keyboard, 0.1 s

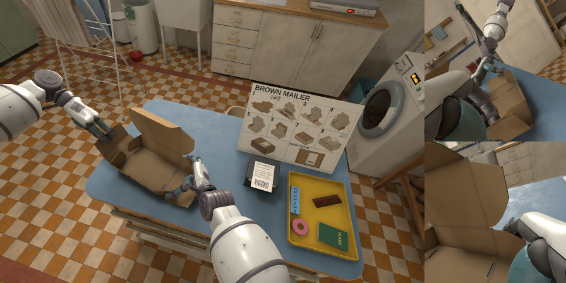R -100 691 360, -73 65 20, 32 8 94, 119, tips 22 -30 142, 30 145 144, 6 146 144. L -403 625 490, 31 94 -11, -84 33 43, 19, tips 22 -38 153, 30 -79 154, 6 -77 154. Base. Camera 730, 4 79 61, 100 -5 0

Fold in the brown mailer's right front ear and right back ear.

L> x7 thumb 0 -2 0 index 0 1 0 middle 0 2 0
